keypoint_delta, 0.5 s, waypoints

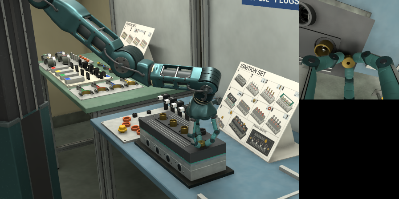R 138 593 1262, 0 100 0, 24 0 -97, 21, tips 0 -20 151, 15 8 150, -17 10 151. Base. Camera 715, -2 33 95, 100 6 0

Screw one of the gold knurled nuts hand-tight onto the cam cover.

R498500500532500477472500523t500510496i490494495m514492493 B500500500
